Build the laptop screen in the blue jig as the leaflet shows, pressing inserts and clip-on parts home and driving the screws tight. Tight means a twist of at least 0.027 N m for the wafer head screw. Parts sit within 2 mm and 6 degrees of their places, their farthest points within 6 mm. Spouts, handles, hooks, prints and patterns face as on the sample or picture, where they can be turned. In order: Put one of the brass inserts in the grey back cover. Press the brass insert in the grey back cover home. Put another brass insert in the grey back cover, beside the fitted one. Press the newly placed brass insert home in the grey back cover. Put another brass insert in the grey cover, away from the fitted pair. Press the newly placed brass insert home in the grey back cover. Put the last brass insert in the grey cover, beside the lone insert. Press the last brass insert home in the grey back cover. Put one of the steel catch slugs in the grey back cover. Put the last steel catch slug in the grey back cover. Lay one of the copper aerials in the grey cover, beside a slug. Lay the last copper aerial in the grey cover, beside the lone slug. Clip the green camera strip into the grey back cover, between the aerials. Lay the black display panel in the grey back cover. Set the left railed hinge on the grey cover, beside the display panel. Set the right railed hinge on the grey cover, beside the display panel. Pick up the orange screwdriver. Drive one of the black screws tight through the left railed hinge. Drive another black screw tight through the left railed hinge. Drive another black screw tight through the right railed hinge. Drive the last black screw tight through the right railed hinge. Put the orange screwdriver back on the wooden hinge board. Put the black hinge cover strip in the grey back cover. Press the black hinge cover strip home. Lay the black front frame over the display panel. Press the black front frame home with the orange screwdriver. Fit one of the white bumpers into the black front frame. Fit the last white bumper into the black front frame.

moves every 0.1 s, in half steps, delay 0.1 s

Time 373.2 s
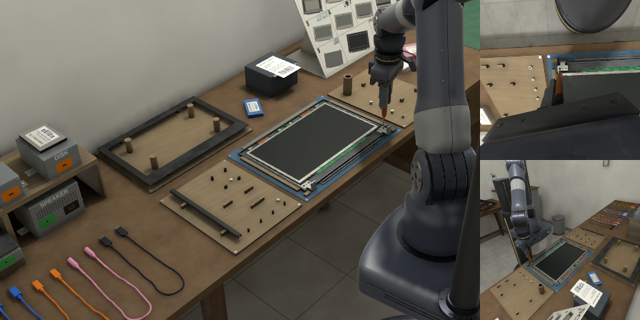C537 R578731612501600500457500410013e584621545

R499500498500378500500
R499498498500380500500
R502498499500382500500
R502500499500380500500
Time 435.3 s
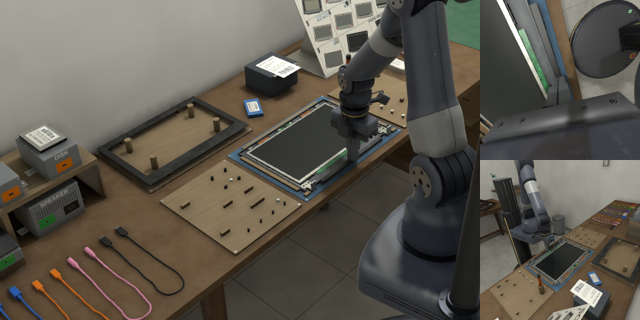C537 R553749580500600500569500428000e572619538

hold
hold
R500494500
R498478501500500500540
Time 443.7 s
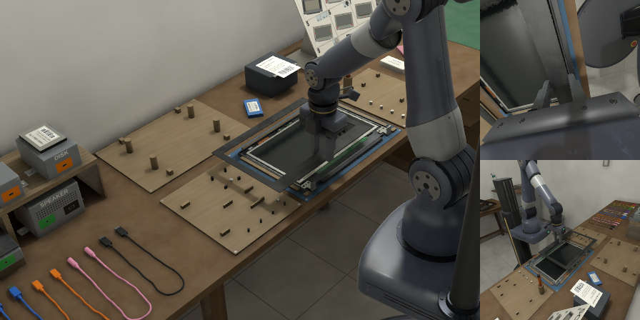C537 R535739573500600500569500428036e569617528

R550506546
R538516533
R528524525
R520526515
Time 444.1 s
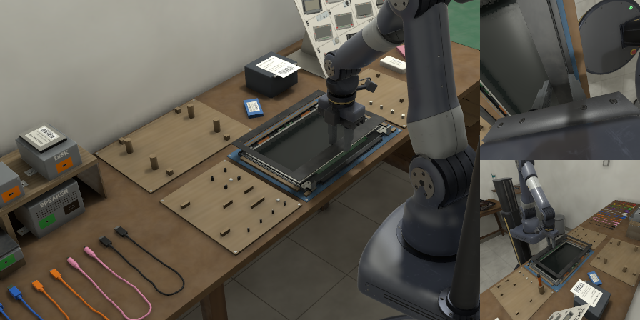C537 R546741582500600500569500428036e572618534

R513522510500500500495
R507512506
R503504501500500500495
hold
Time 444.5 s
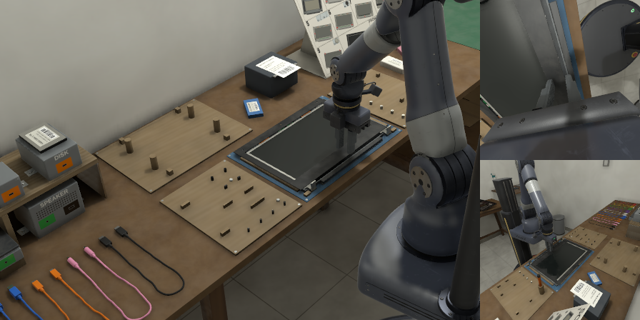C537 R549746585500600500569500428025e571620539

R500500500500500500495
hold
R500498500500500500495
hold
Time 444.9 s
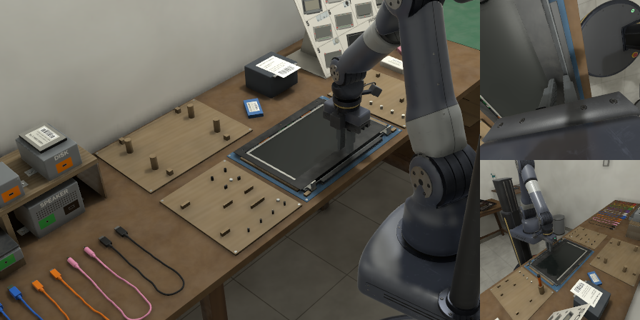C537 R549746585500600500570500428016e571620539

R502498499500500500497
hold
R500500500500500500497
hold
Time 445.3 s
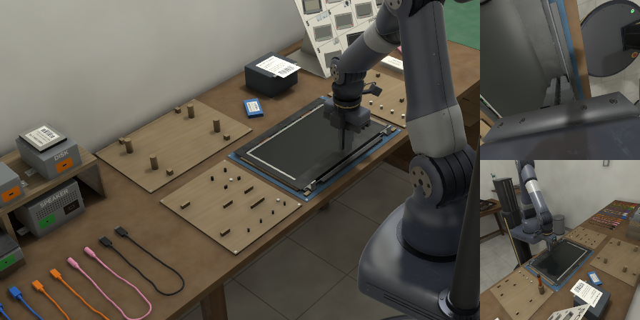C537 R549746585500600500570500428006e571620539

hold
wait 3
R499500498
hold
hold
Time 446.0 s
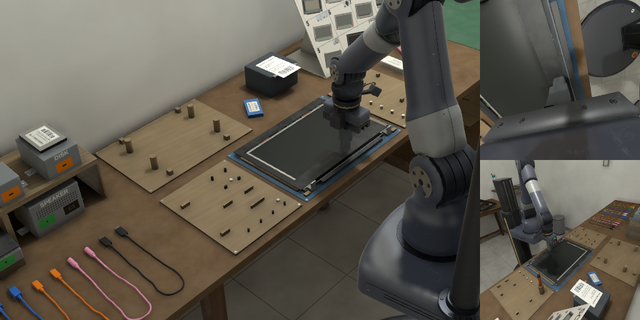C537 R549746585500600500570500428000e571620539

R502500499
hold
R500500500500500500532
R492500508
R482500519
R467498534
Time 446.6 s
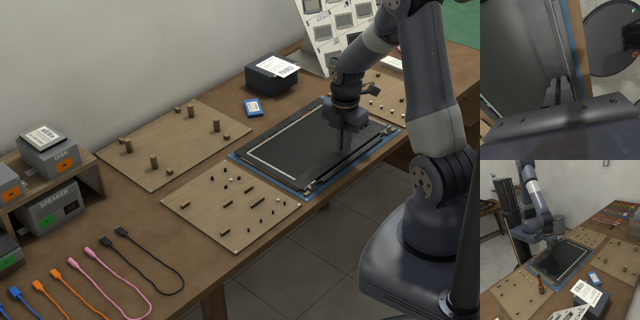C537 R548746586500600500570500428011e571620539

R454498546
R442500558
R434500564
R431498567
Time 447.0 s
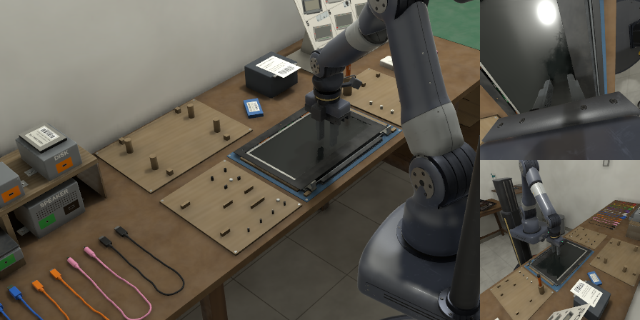C537 R537746597500600499570499428032e565624545

R432498569
R432498569
R433498566
R440498559
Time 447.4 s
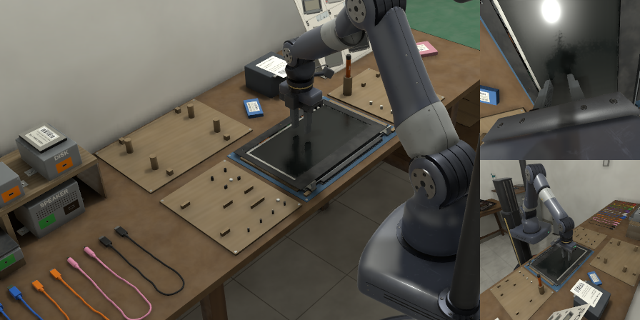C537 R521746612501600499570499428032e557633555

R452500549
R465500535
R476498521
R491498508
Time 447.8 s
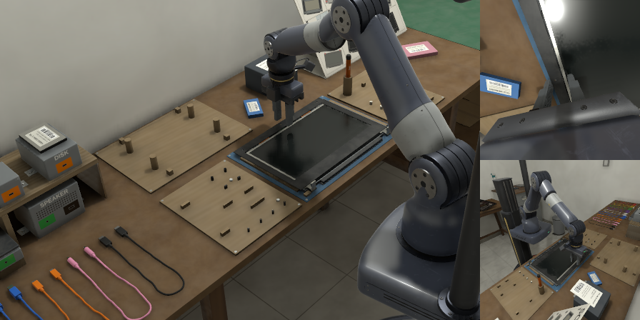C537 R511746621501600499570499428032e551641561

hold
R502498499
hold
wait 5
R502506499
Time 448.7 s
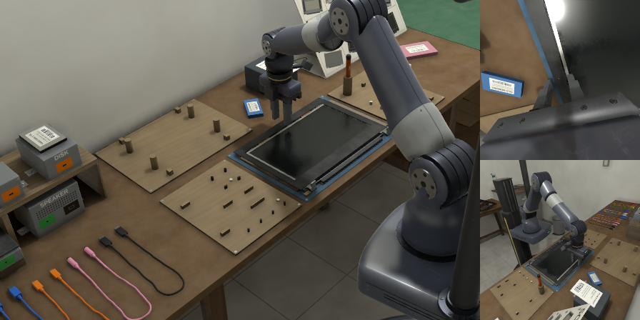C537 R510746622500600500570500428032e550642562

R502514499
R502518499
R501514497
R501508497
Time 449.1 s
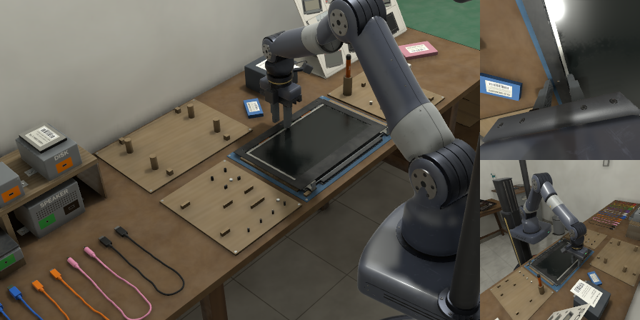C537 R510749622500600500570499428032e550643563

R500500500503500501500
hold
R502498499500500500493
hold
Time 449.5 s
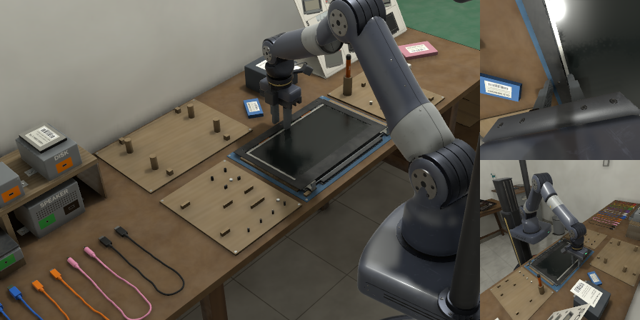C537 R510749622500600501570500428031e549643563

R502498499500500500493
hold
R501498497500500500493
R501498497500500500504
hold
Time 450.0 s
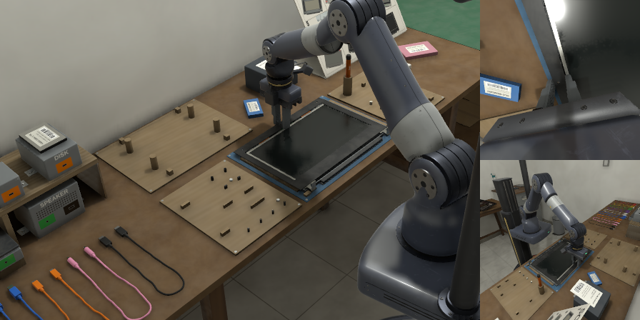C537 R510750622500600500570500428024e549643563

hold
R502500499
hold
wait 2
R504494498
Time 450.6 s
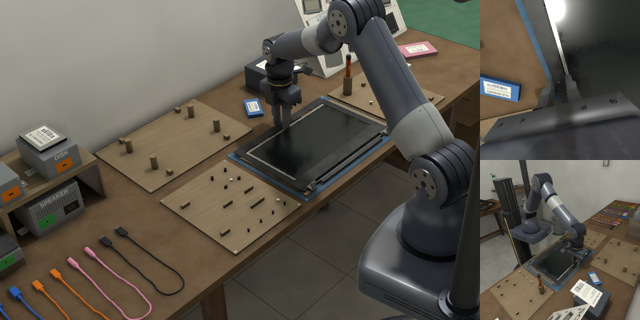C537 R510750622500600500570500428024e549643563

R508492499
R514494498
R515498495
R512500497
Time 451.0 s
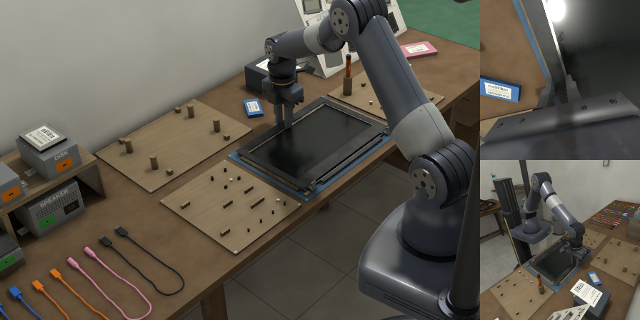C537 R512749622500600500570500428024e550642563

R506502498
R502502499
hold
R502500499
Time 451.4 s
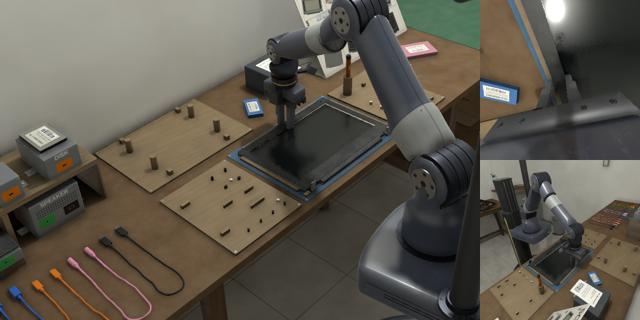C537 R513749622500600500569500428024e551642563

hold
hold
hold
hold
hold
hold
hold
hold
R502498499500502500500
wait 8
R502500499501498502510
R502500499501498502508
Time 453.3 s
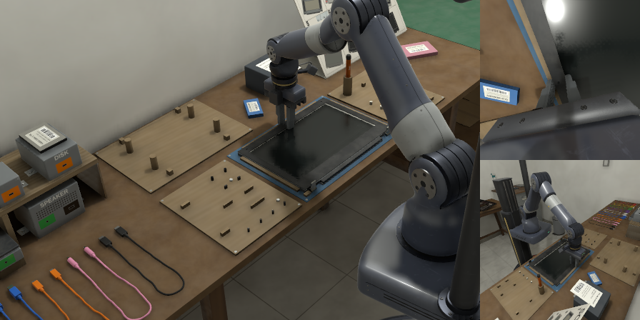C537 R513749622500600500569500427024e551642563

R502498499500500500500
hold
hold
hold
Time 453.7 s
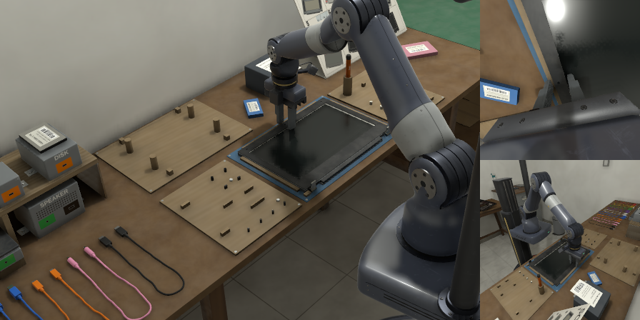C537 R513749622500600500569500428032e551642563

R502484499
R503468501500500500494
R512454508
R524448516
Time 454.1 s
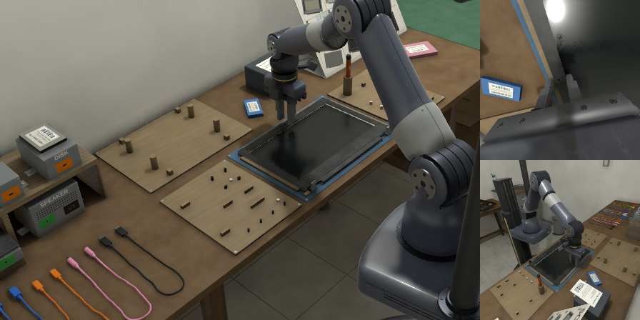C537 R514745622500600500569500428026e552641562

R545448533
R562452547
R571452554
R575450557
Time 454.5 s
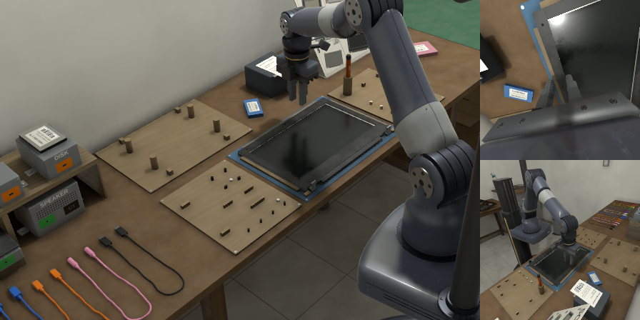C537 R524734630500600500569500428026e558638562

R575450557
R575452557
R575450557
R571454554
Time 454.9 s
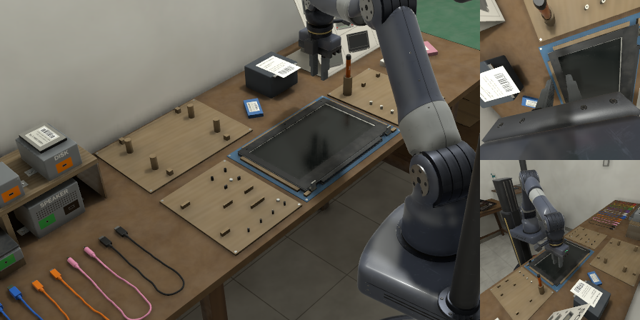C537 R540723643500600500569500428026e566639566

R565462548
R558472543
R552484541
R546494537
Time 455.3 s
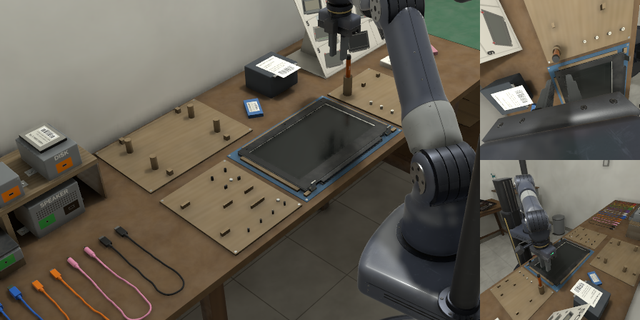C537 R554716654500600500569500428026e572643572

R536498528
R526500519
R515500509
hold
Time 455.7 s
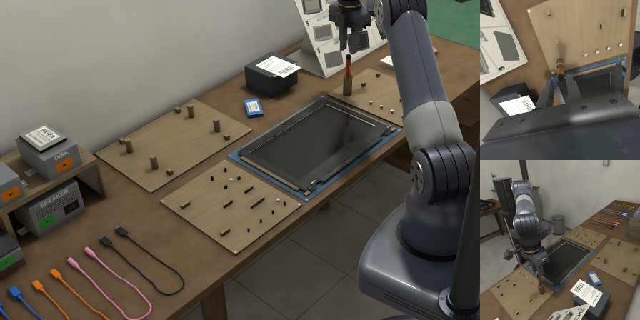C537 R561716660500600500569500428026e575648577

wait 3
R499498498
R499496498
hold
R499498498
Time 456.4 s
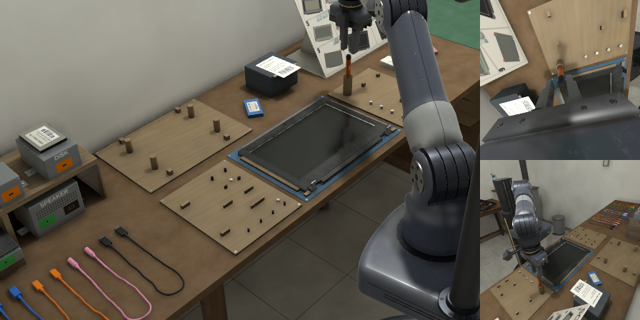C537 R561716660500600500569500428026e575648577

hold
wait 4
R499512494502498499500
R499528492504498498500
R499540494504500498500
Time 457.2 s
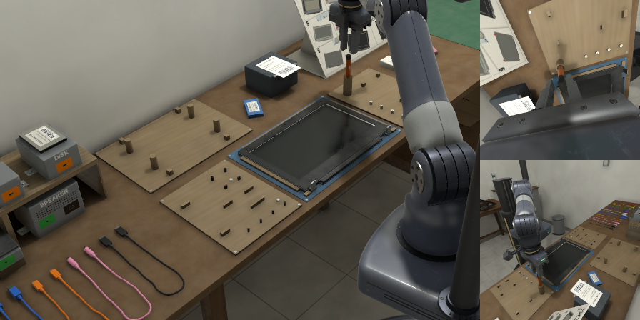C537 R561717660500600500570500428026e575648577

R501548497
R500544500
R500530500
R502514499
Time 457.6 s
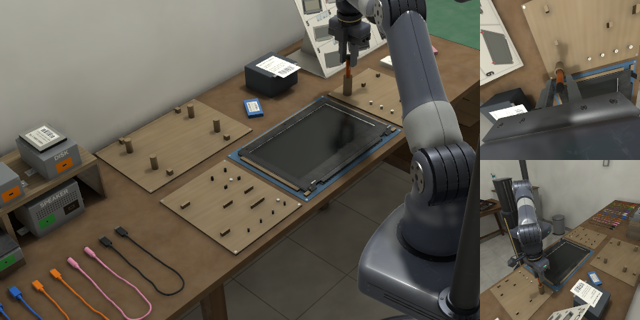C537 R560727660501600502570501428026e574648577

hold
hold
R499498498501500502474
hold
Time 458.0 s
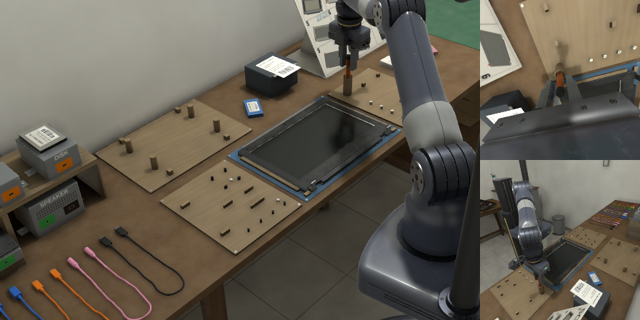C537 R560729660501600502570501428026e574649578

hold
hold
hold
hold
R501482497
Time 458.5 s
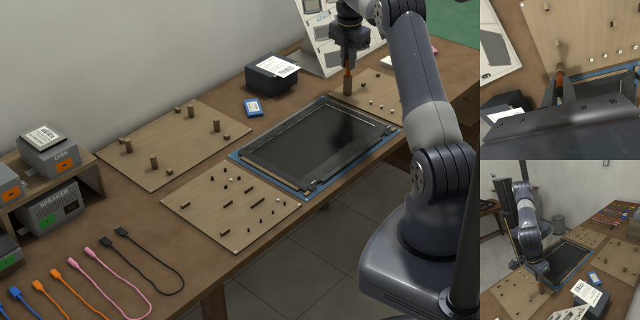C537 R560729660500600502570501428013e575649577

R501464497
R501444497
R500432496
R499428492
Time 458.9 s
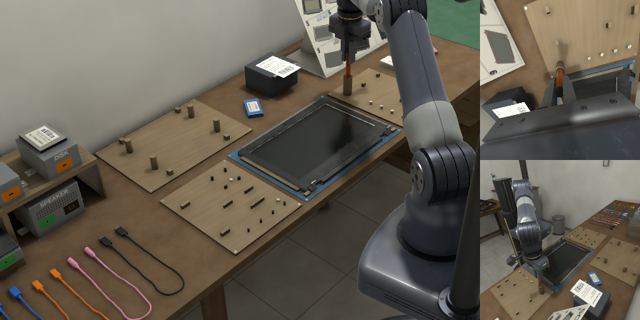C537 R560722660500600502570502428013e575647576

R494434485503496503500
R480460465510490513500
R470484441516484521500
R465496430519480524500
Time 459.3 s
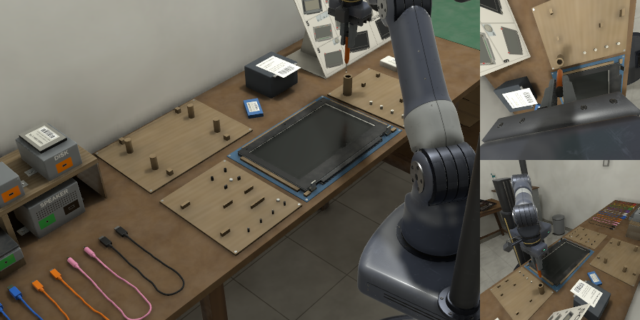C537 R558710656496600505572507431013e576640570

R465500430519482524500
R467508434520486526500
R469514437519490529500
R469518439520492531500
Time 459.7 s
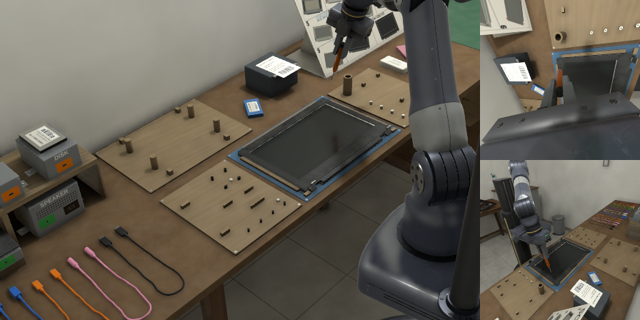C537 R551710641476595518577530443013e579625552

R471522443522494530500
R472526445522498530500
R473528448520500531500
R474532450522504530500
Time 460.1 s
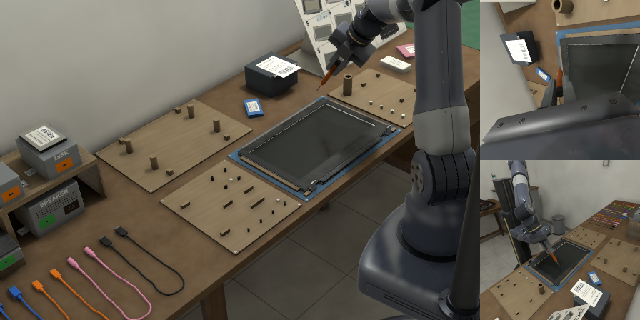C537 R544715629455583531569555453013e582619541

R474532455521508528500
R476532460517508525500
R478532464517508523500
R479534466518510523500
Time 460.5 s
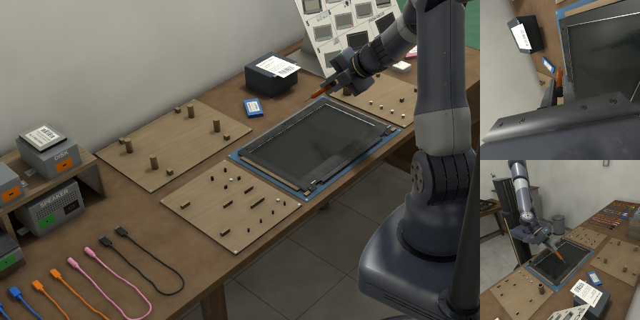C537 R539722619441567545553574460013e582618538

R476534465519510524500
R474538465521510524500
R472544466520512520500
R472544466518514516500
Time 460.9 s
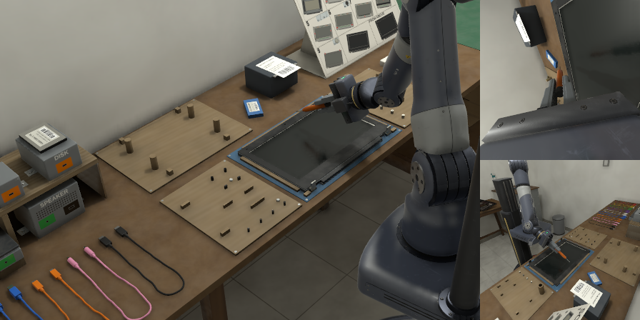C537 R534730610434549557537587467013e579623547

R480536474514512512500
R489522485508508508500
R496510491504502505500
R499502498
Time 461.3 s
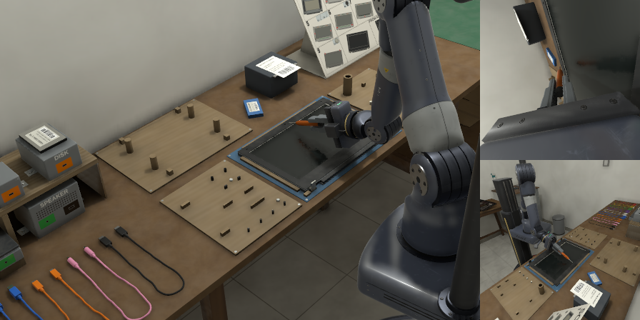C537 R529738605435537566526593473013e570632560

hold
hold
hold
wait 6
R502508499
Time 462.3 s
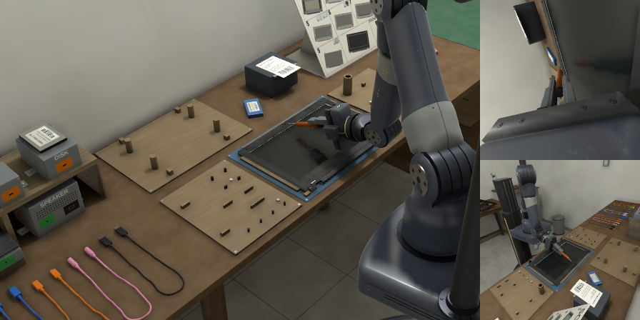C537 R529739604435536567525593474013e569633561

R502514499
R500514500
R500510500
R502512499
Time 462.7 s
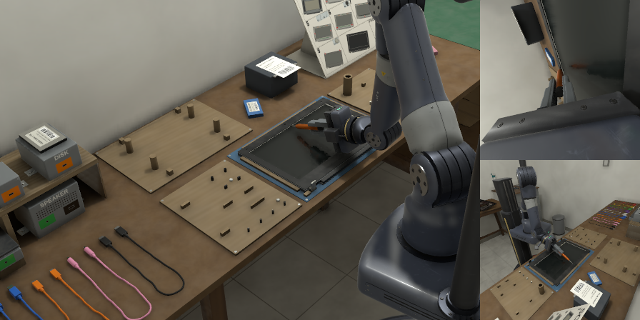C537 R529741605435536567525593474013e569635563

R502514499
R500516500
R500518500
R500520500
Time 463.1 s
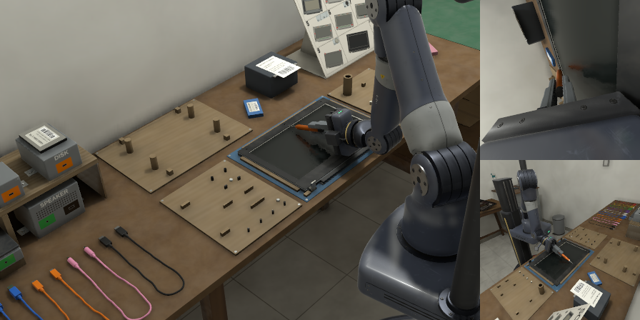C537 R529742605434533567523594476013e568638567

R500522500
R500526500
R500528500
R500528500
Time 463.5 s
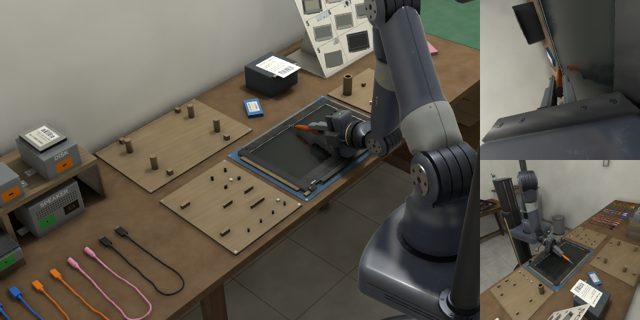C537 R529743604434532568522595477014e568640568

hold
hold
R500512500
R500498500
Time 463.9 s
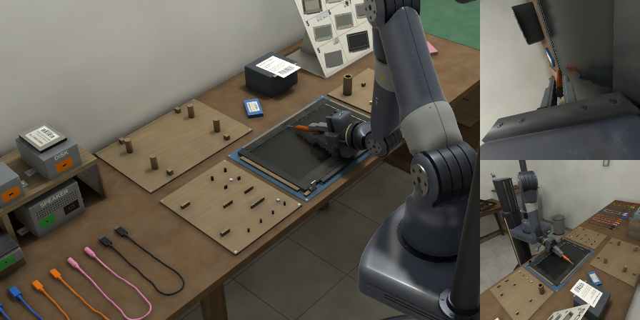C537 R529743604434532568523595477014e567640568

R501484502
R505468507492500492500
R514452518489494490500
R524444531485488485500
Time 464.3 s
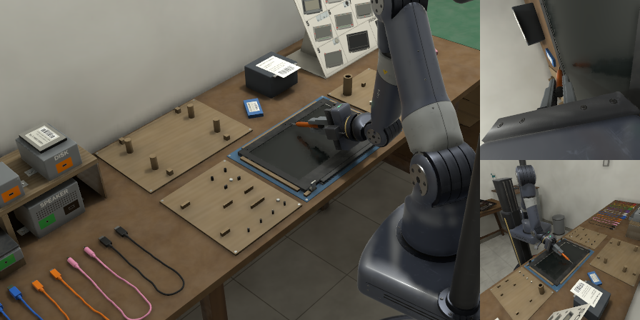C537 R530738606435538565527592472013e570633561

R531444537481486482500
R532448538482486477500
R529458537482488477500
R526464535482492477500
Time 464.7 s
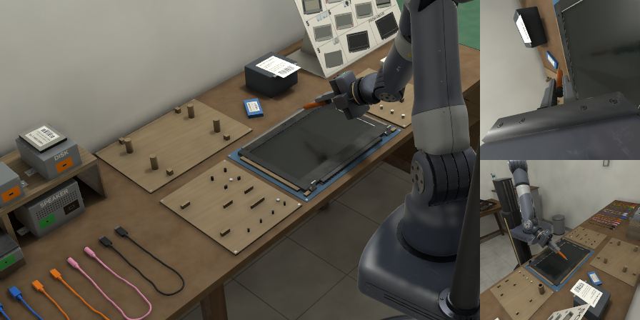C537 R536727614436556553543583465013e580621544

R521466534482492477500
R522468536483490475500
R525470537480492474500
R526470541479494472500
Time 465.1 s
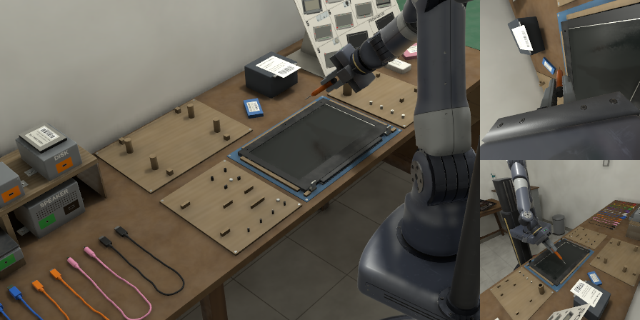C537 R541719622444572540559569458013e582618538

R528472545479496472500
R528472549478500470500
R529474553478504470500
R530478555478504470500
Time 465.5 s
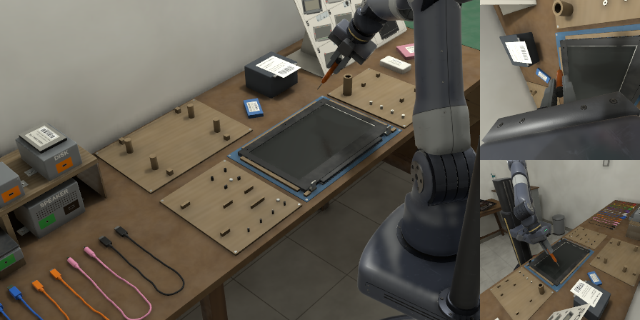C537 R547713633461588527572548450013e582620542

R532482558478506470500
R533484560479512472500
R533488562480516474500
R535490566479518476500
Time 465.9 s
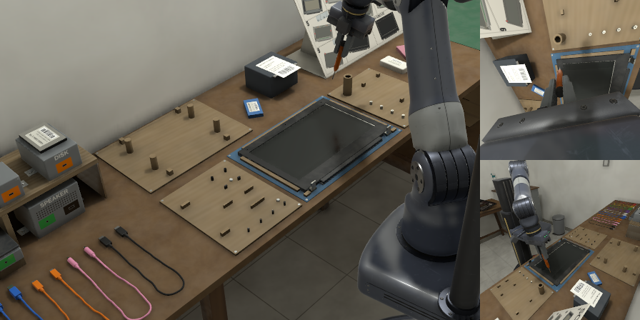C537 R553709646482598513576522439013e578628556

R534494564480518478500
R529504551486514482500
R520516535490510487500
R511530519495506493500
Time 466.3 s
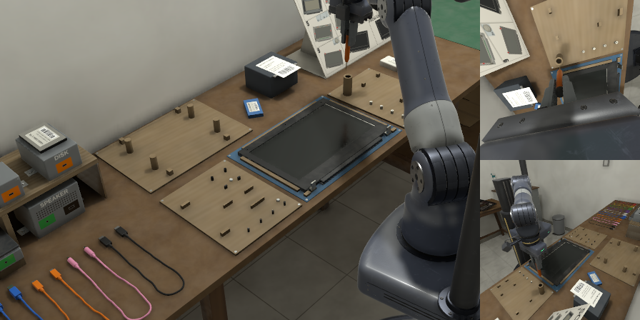C537 R560709658498600501570502429013e576643573

R504544505
R499542498
R499536498
R499530498
